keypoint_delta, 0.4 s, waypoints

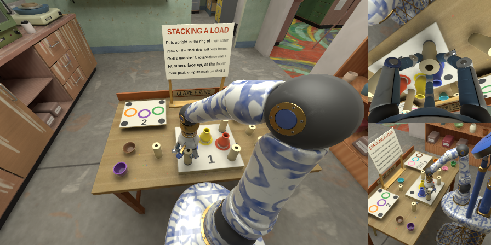R 18 596 341, -1 100 1, -58 -1 81, 34, tips 0 -25 146, 21 12 146, -23 13 146. Base. Head -6 49. Camera 738, 0 75 66, 100 0 0

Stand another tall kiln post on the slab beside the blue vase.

R500512500492500513510501488t500510496i486493494m514492493 B500500500
